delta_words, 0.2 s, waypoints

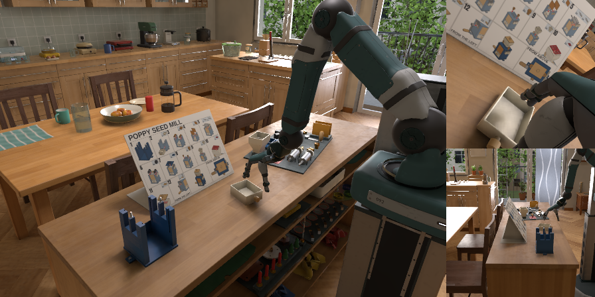R 122 578 977, -7 100 -5, -57 0 82, 96, tips 15 -12 123, 21 105 124, 4 106 125. Base. Camera 1474, 0 42 91, 100 -1 0

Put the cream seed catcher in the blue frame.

R right 1 down 1 away 1 tipaway 0t500502501i500500500m500499500
